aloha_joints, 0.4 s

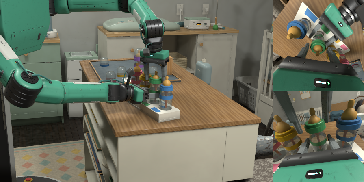R joints 55 21 -87 85 -42 -19 -76, 686 99 915, 67 73 -14, 74 -67 0, 64. L joints 94 18 -106 76 -89 83 -43, 681 96 979, 3 15 -99, -98 19 0, 66. Torso joints 691. Base. Camera 1116 -1316 1385, -33 90 -30, 94 35 1
[1.634, 0.316, -1.842, 1.329, -1.559, 1.451, -0.750, 0.60, 0.966, 0.371, -1.520, 1.483, -0.741, -0.328, -1.332, 0.58, 0.691, 0.000, 0.000, 0.000]

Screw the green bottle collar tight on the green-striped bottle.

[1.599, 0.379, -1.784, 1.341, -1.507, 1.383, -0.807, 0.60, 0.965, 0.370, -1.520, 1.483, -0.741, -0.328, -1.332, 0.58, 0.691, 0.000, 0.000, 0.000]
